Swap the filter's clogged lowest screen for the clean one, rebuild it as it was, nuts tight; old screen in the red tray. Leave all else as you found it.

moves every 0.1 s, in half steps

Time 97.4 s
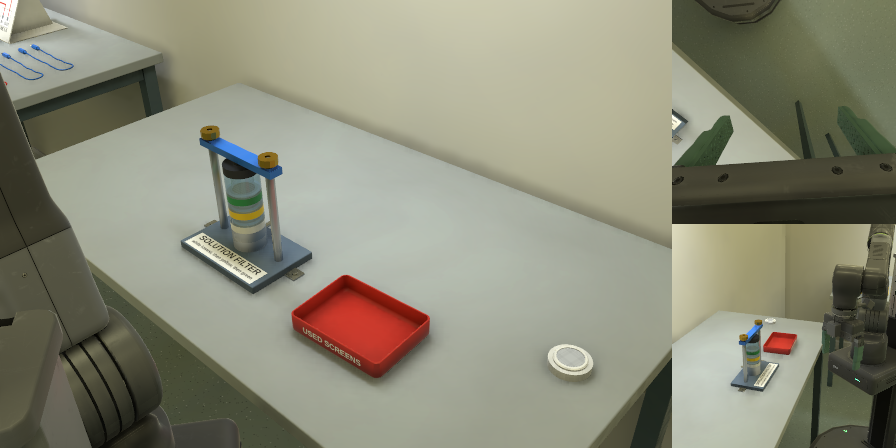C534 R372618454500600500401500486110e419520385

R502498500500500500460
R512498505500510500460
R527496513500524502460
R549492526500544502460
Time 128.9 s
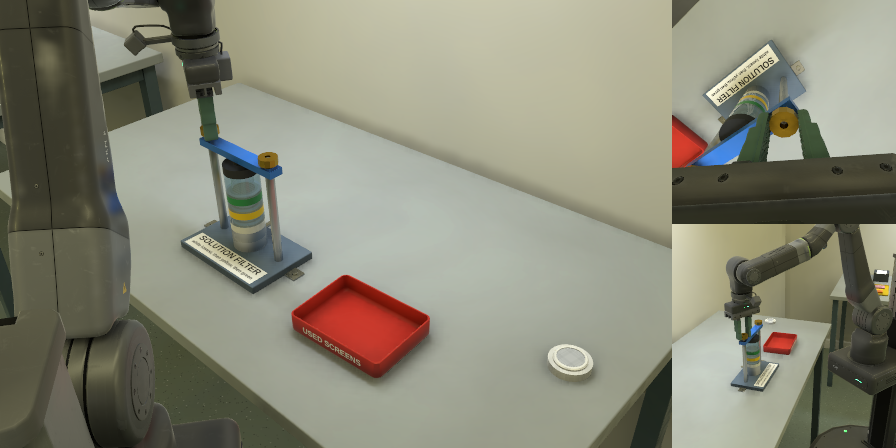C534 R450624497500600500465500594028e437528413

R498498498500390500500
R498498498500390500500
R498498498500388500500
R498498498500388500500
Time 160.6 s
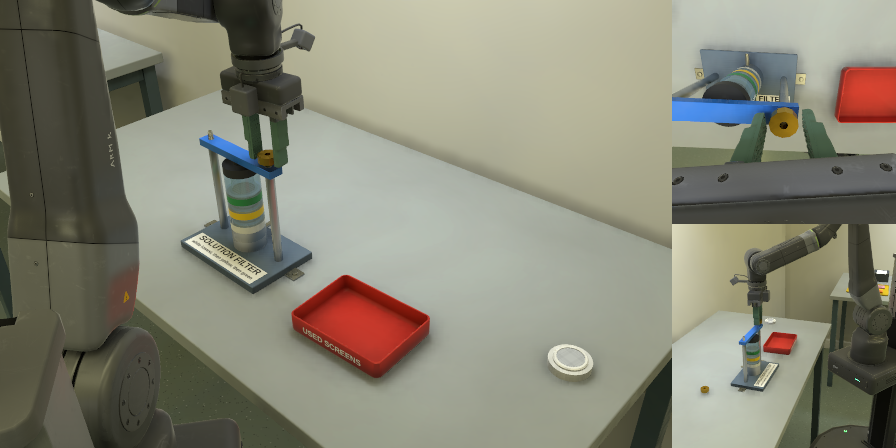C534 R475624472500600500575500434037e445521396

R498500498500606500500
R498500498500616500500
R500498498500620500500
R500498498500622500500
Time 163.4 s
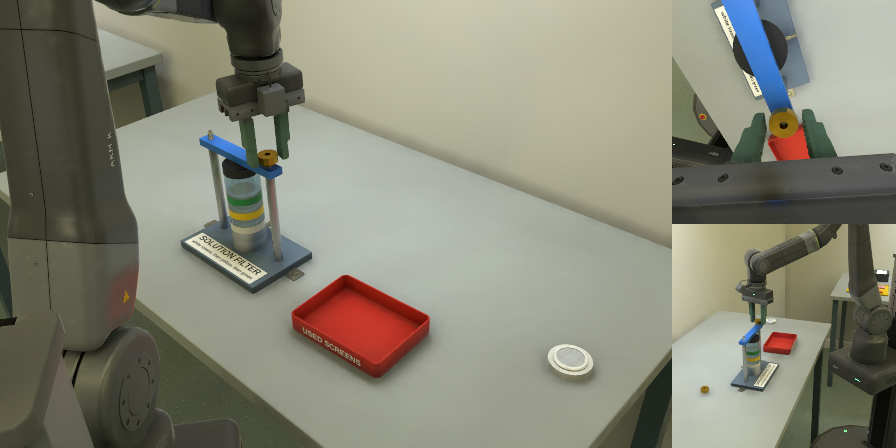C534 R475624472500600500586500551037e445521396

hold
hold
R500498498
hold
R500498498502494500500
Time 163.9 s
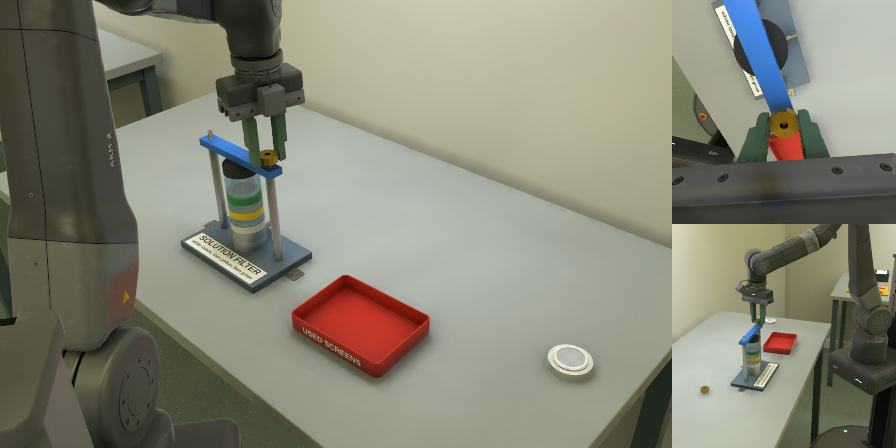C534 R475624472500600500586500551028e445521396

R500498498502462500500
R500498498500424500500
R500498498500402500500
R500498498502392500500
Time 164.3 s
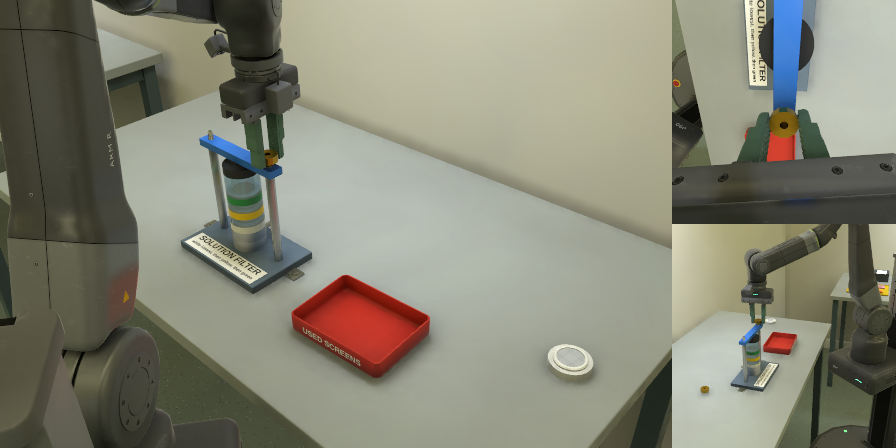C534 R475624472500600500553500585028e445521396

R500498498502390500500
R500498498500388500500
R500498500500388500500
R500498500502388500500
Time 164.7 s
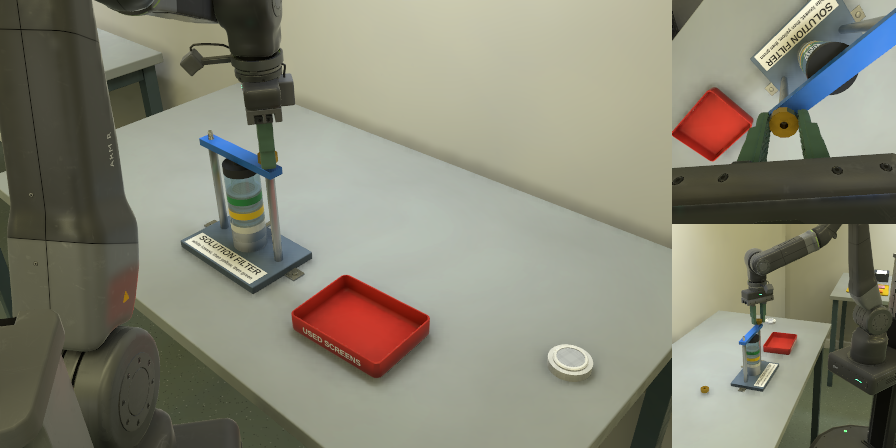C534 R475624472500600500474500597028e445521396

R500498500502388500500
R500498500500388500500
R500498500500388500500
R500498500502388500500
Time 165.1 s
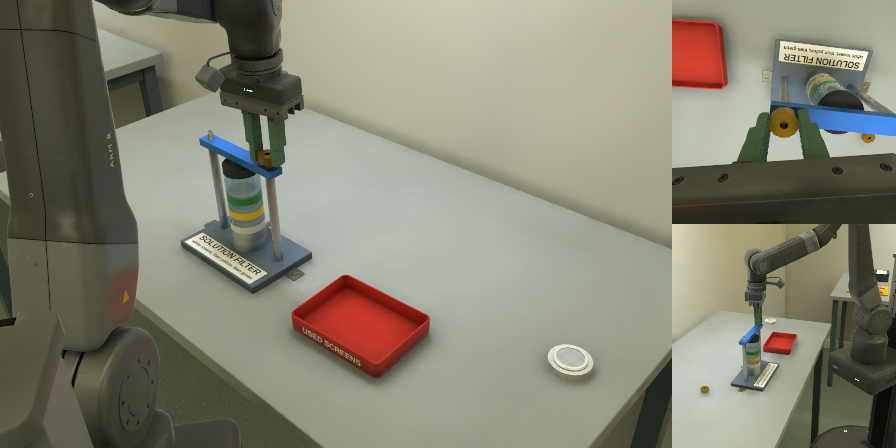C534 R475624472500600500411500546028e445521396

R500498500502388500500
R500498500500388500500
R500498500500388500500
R500498500500388500500
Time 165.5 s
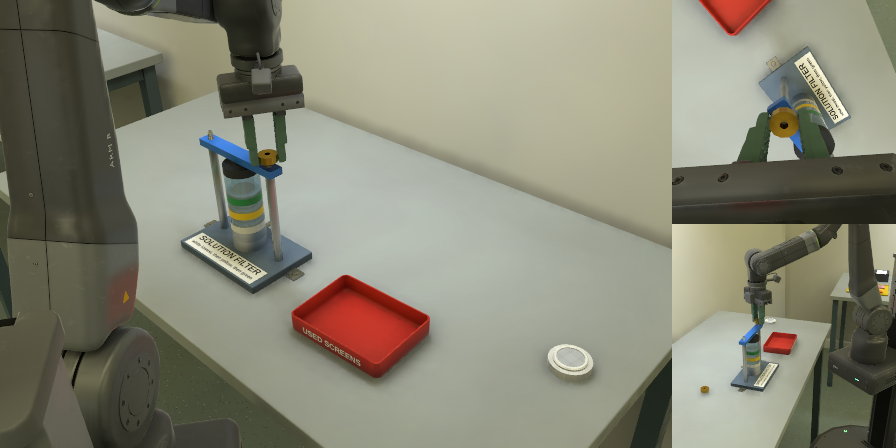C534 R475624472500600500406500465028e445521396

R500498500500388500500
R500498500500388500500
R500498500500388500500
R500498500500388500500
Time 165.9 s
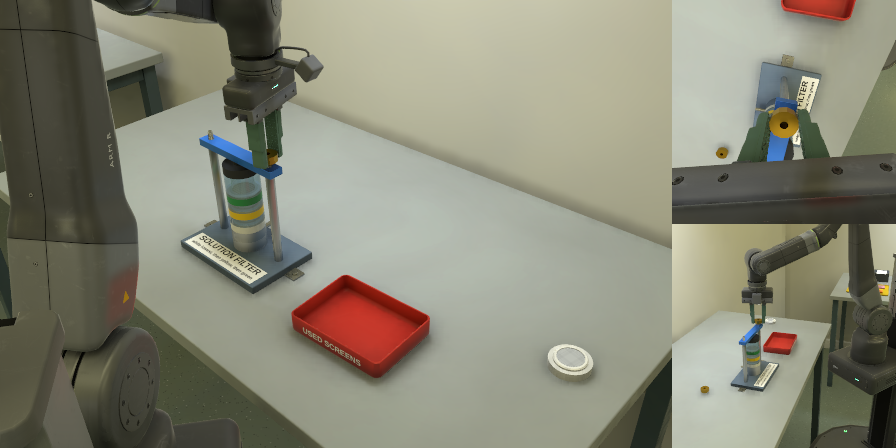C534 R475624472500600500462500407028e445521396

R500498500500388500500
R500498498500390500500
R500496498500396500500
R498496498500408500500
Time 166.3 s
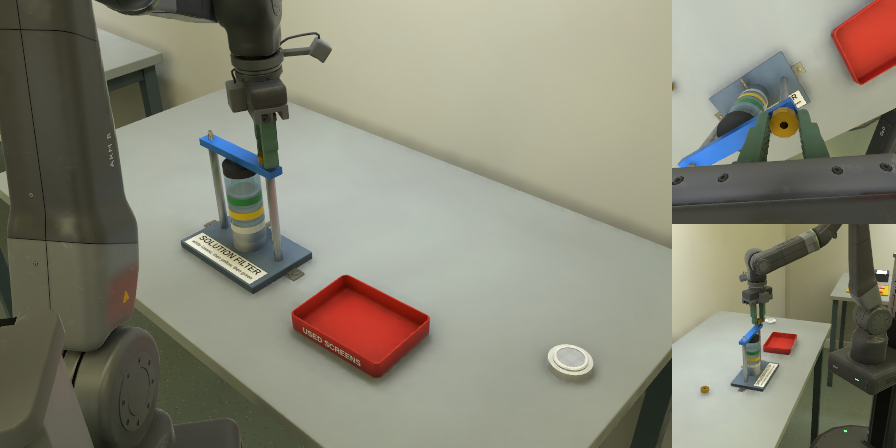C534 R475623472500600500541500409028e445521396

R498494498500444500500
R498492498500480500500
hold
hold
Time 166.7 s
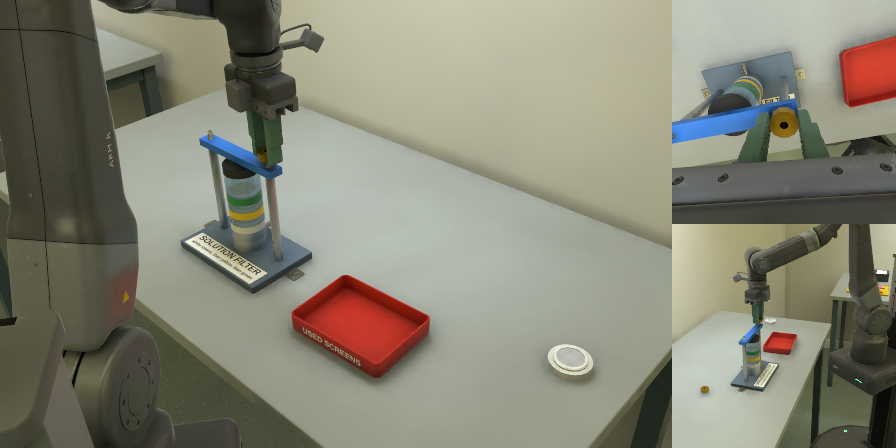C534 R475622472500600500562500422028e445521396

hold
R502482498500506500500
R508472500500512500500
R528486503500516500500
R552516506500520500500
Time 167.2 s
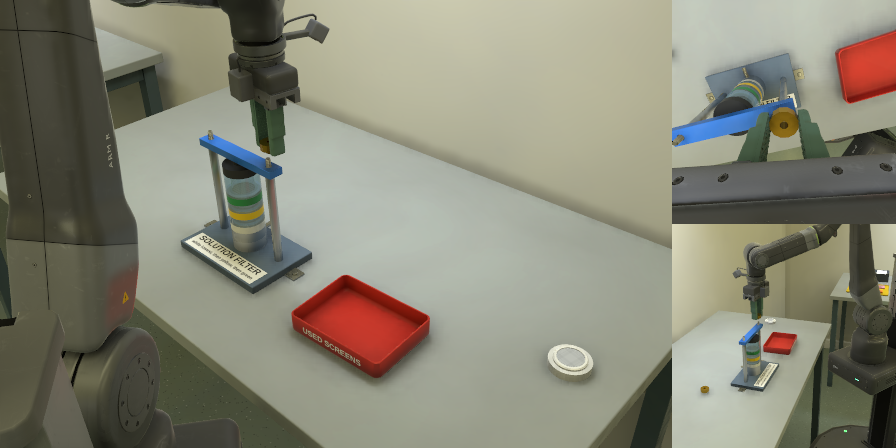C534 R477619472500600500556500417028e445521395

R575546513500528500500
R589568516500536500500
R593584514500538498500
R588592512500538498500
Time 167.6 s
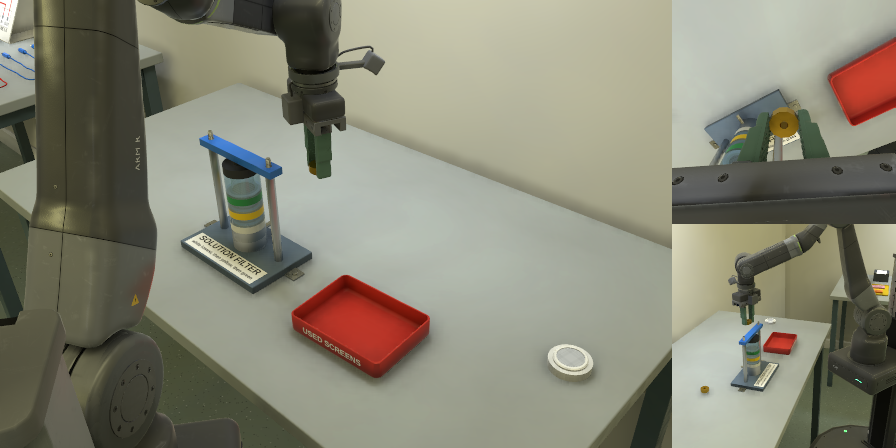C534 R495633476500600499535499406028e454527408

R578602512500538498500
R566608511502538498500
R544606506502536498500
R524598501500532498500
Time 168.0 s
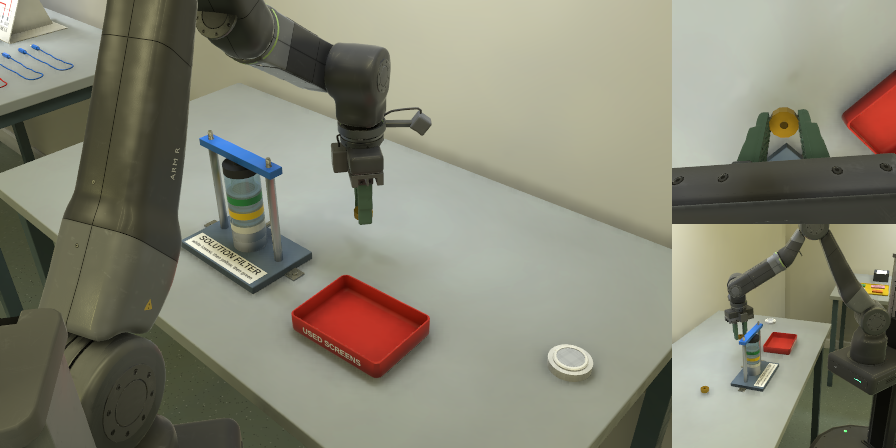C534 R510656478500600499508499400028e466537422

R510576500500524500500
R502554500502516500500
R498534498
R498522498500502498516
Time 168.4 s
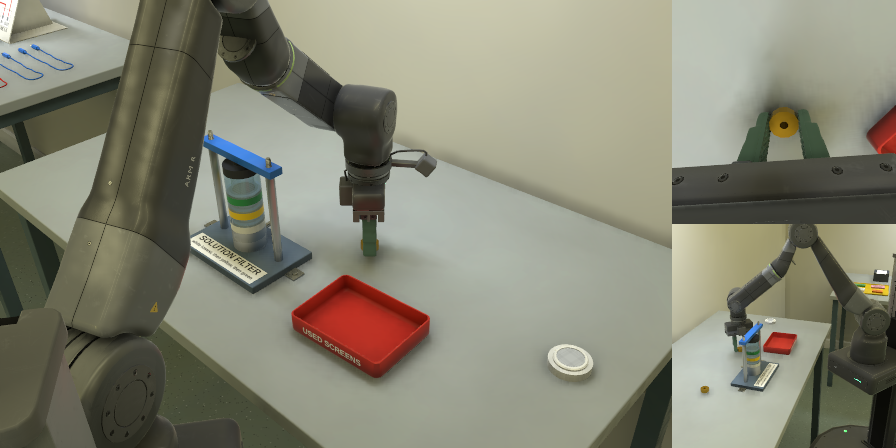C534 R511669478500600500495500400028e470543429

R498510498
R498502498500500500500
hold
hold
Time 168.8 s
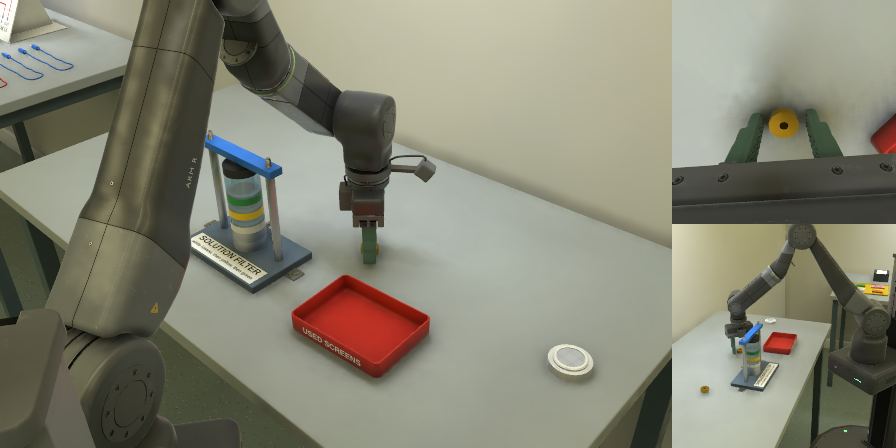C534 R511671478500600500495500400044e470544430

hold
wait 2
R498478498500504500500
R496454500500510500500
R486428505500518500500
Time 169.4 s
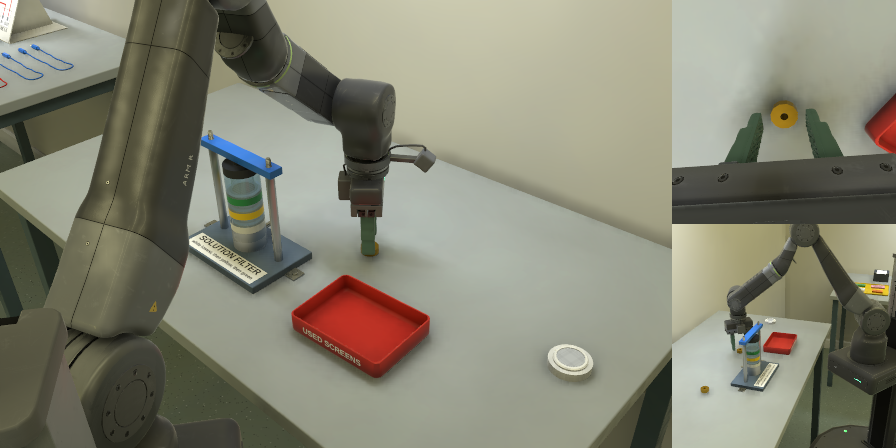C534 R511664479500600499489499401044e469542428

R473412513500526500497
R457404526500528500500
R440406533500528500500
R430410535500530500500
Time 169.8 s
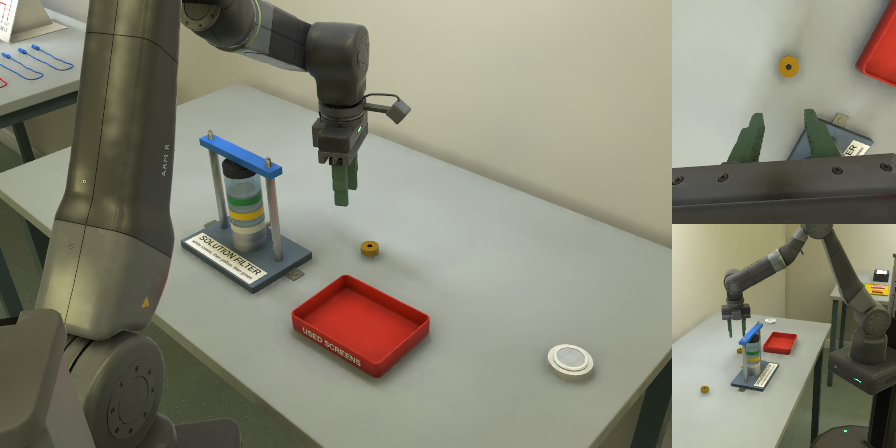C534 R501644485500600500469500405041e461535421

R427412531500530500500
R421414522500530500500
R415418510500532502500
R410424498500532502500
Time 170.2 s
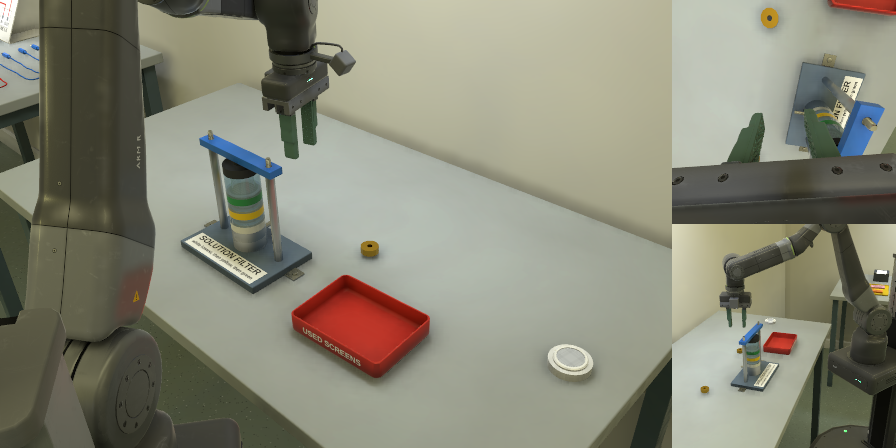C534 R483626489500600500447500415041e451529414

R406434488500530500500
R413448482500526500500
R425464479500522502500
R445498481500518502500
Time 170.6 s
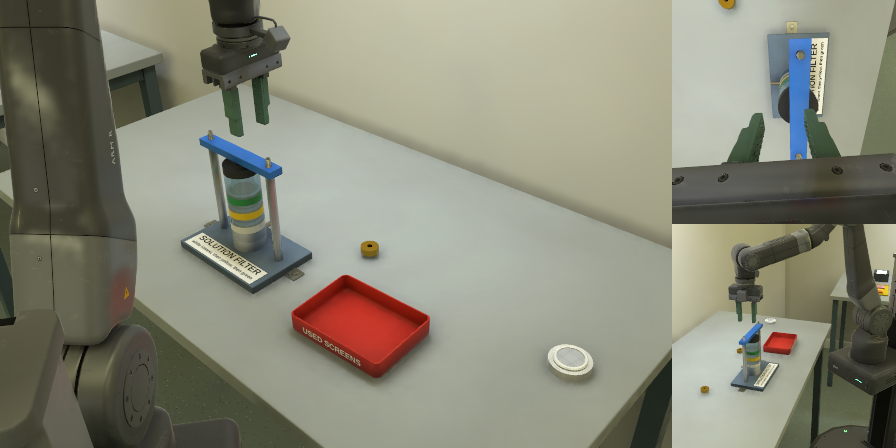C534 R466617485500600500433500426041e443524404

R463528486500512500500
R480540493
R492540496
R500534498
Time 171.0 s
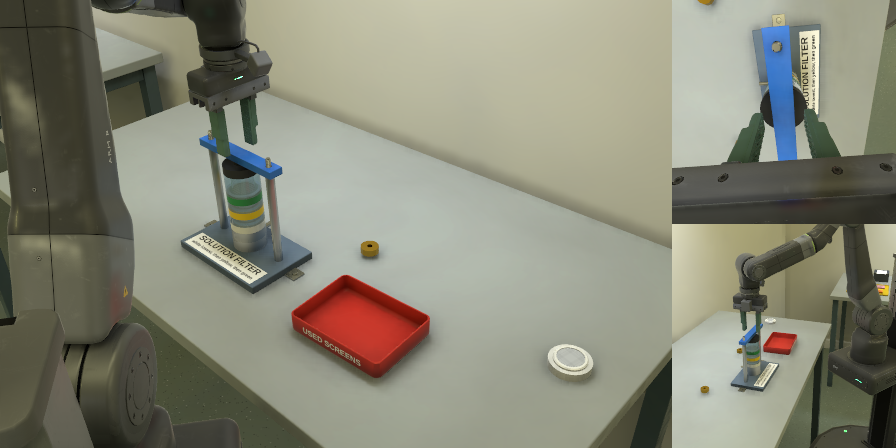C534 R462625484500600499430500429041e441524405

R500524498500500500460
R500512498
hold
hold
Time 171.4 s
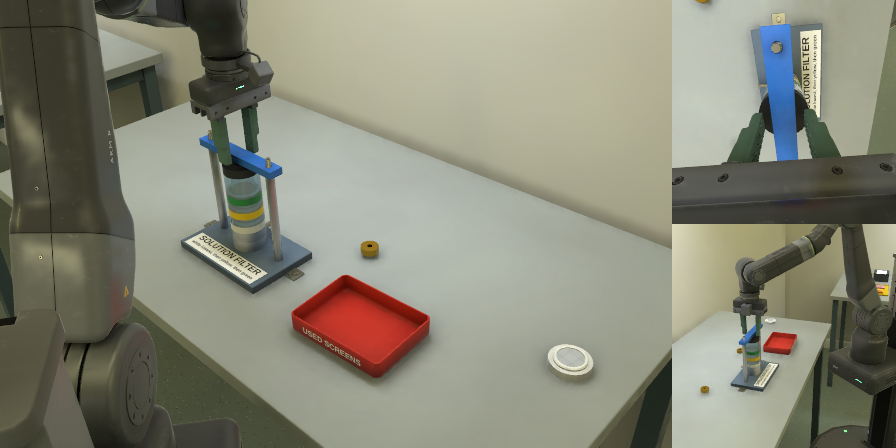C534 R462628484500600499430500429031e441525406

hold
hold
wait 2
R500480498
R500462498
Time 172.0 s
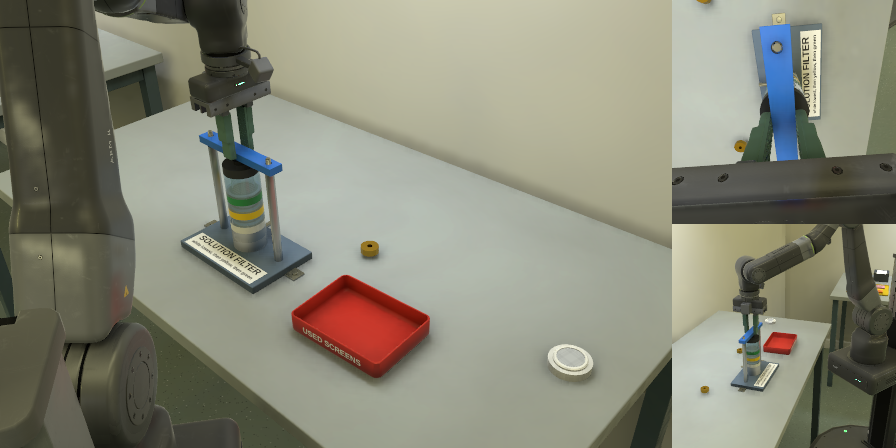C534 R462625485500600499430500429023e441524406

R498454494
R494458492
R481482481
R467514466
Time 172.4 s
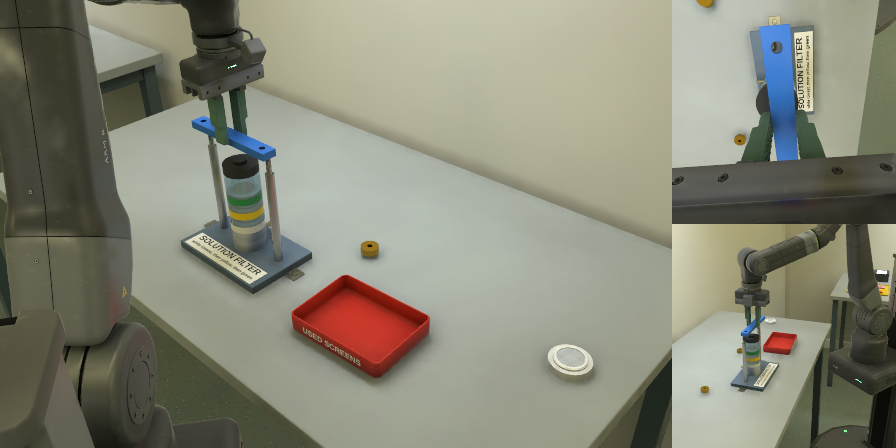C534 R460620482500600499430500429023e441523401

R452548450
R441570439
R437584437
R443592439
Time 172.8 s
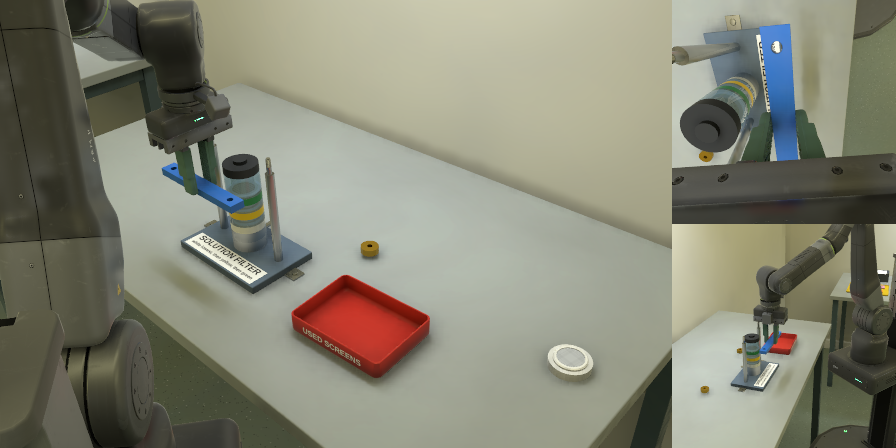C534 R448636470501600499430500429023e437521397

R452602450500500502500
R462608460
R475604475
R489594485
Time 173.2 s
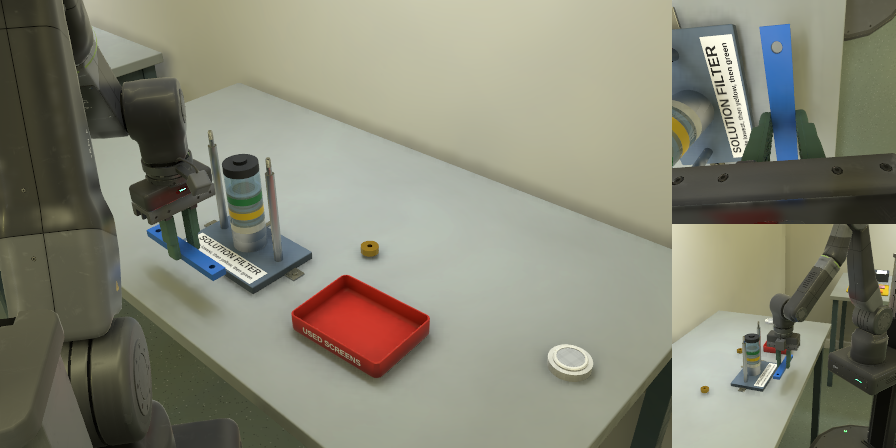C534 R441659462500600499430499429023e433525407

R496572494
R498550496
R500530498
R500520498502500500519
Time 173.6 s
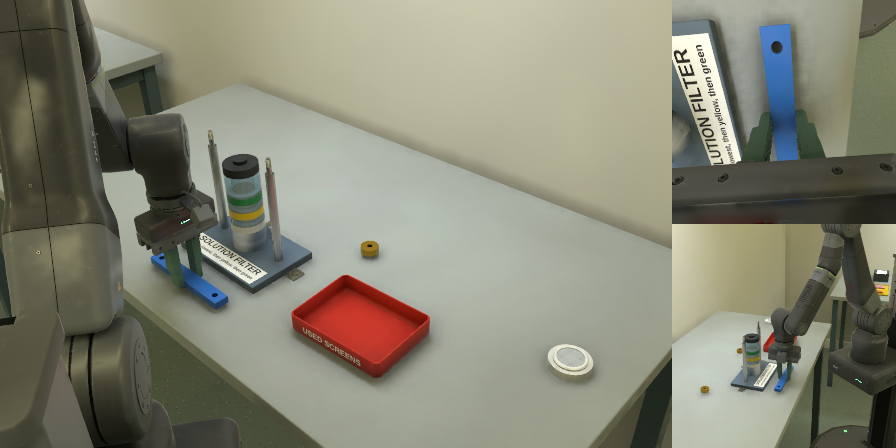C534 R440669462500600499430499429023e431530417

R502510498
R500502498
hold
hold
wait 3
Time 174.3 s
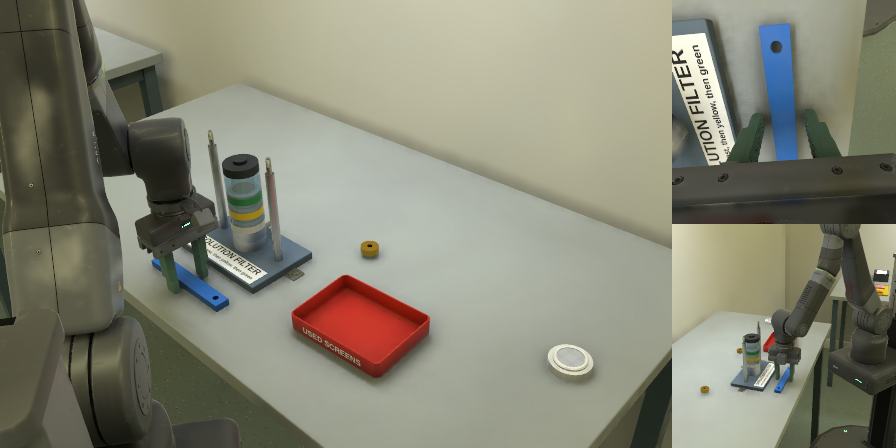C534 R440670462500600500430500429042e431531418

R500478498
R502456498498496498500
R508440500492478490500
R514438503485456481534
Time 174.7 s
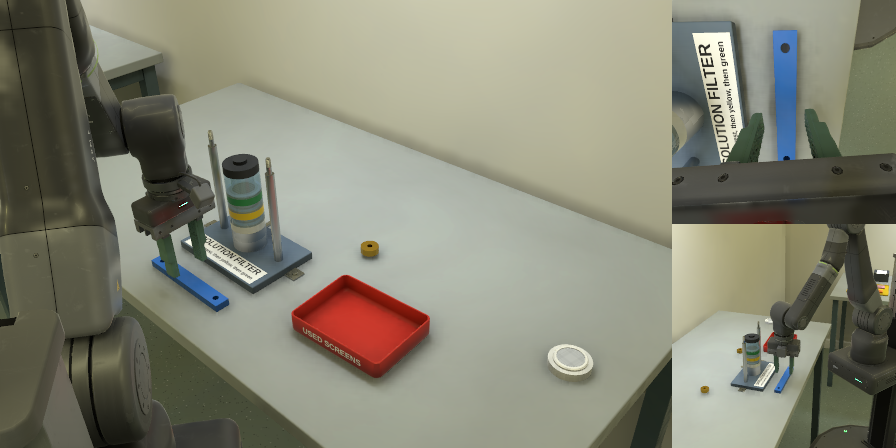C534 R441661462505600496438500421042e431528412

R518446507481442471500
R520456509484434465500
R522464511488432463500
R523466513492430462500
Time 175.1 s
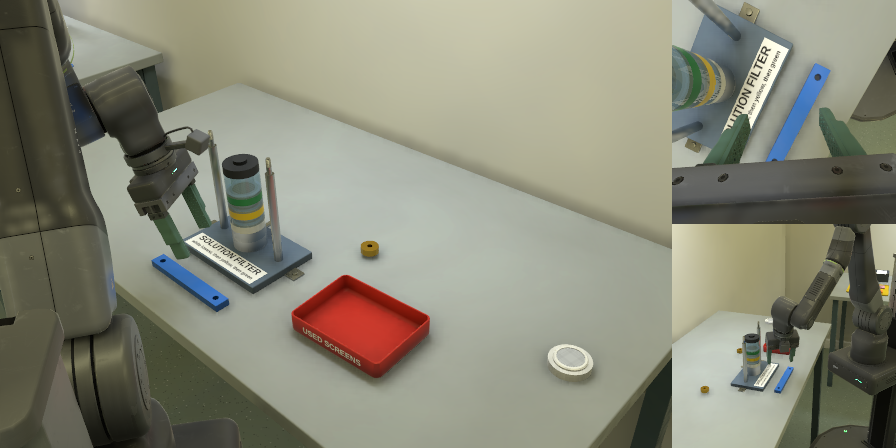C534 R446652465533594495483500402076e428526409

R523470517496430462500
R521470519502432462500
R521470523508434462500
R521472525512434464500
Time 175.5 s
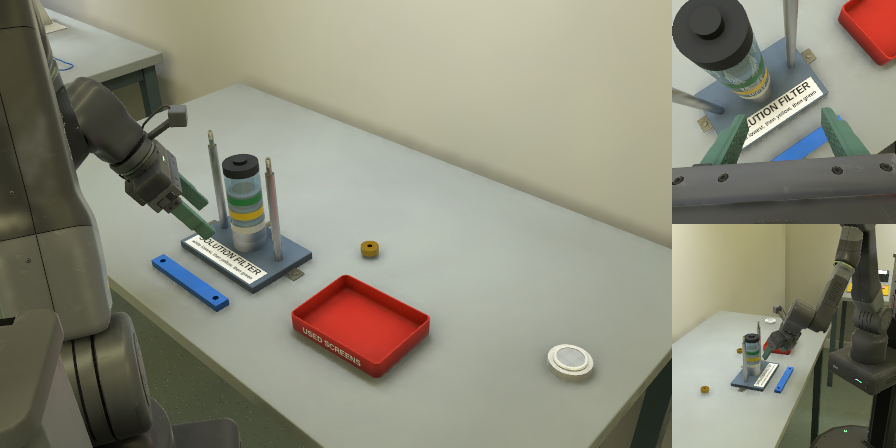C534 R450645470555581519533500406076e425525405

R519478527513440469500
R519484527515448475500
R521492529515456481500
R523502529513464485500
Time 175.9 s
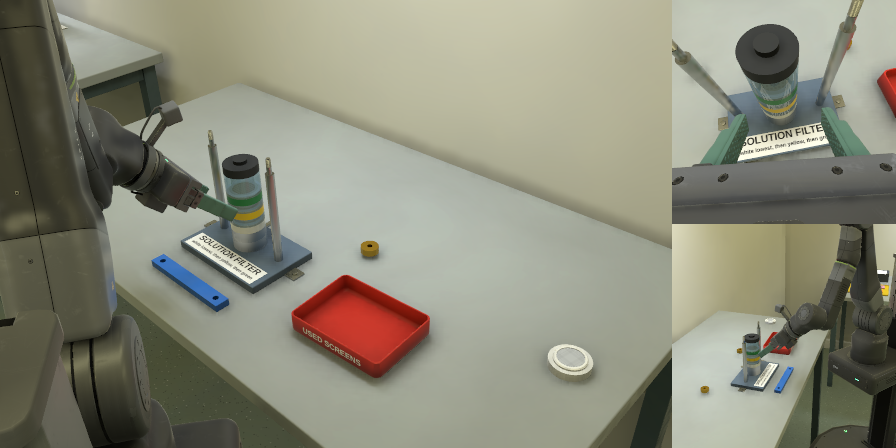C534 R455643476556568547565499424076e430524404

R529520533508476490500
R534536538506486496500
R534538536
R527530527
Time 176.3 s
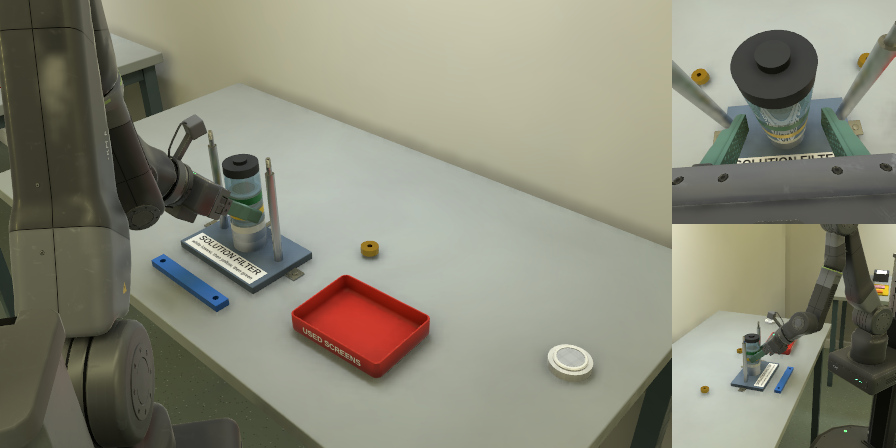C534 R461650483554565554571500430076e437529415

R519520519
R513514513500500498460
R508506506500500498460
R502502502500500500460
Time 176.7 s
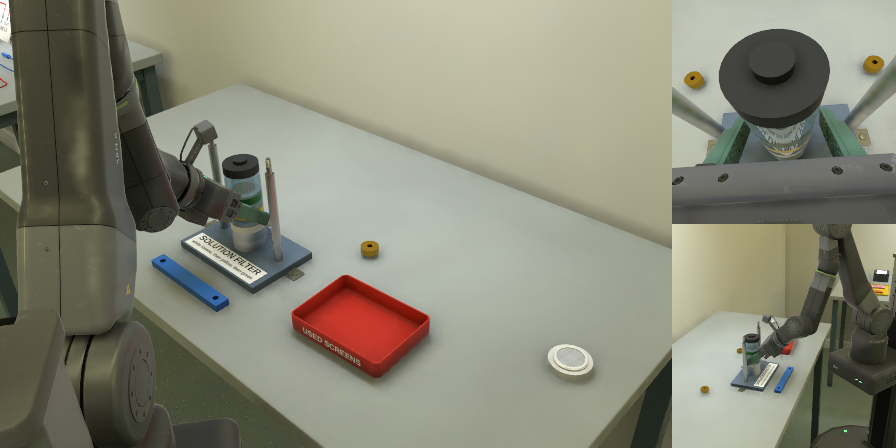C534 R464653486554564554571499430061e439531420

R500498498500500500460
R500498498500500500460
R500498498500500500490
R500498498500500500490
R498498498500500500490
hold
hold
R500498498
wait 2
R498486498
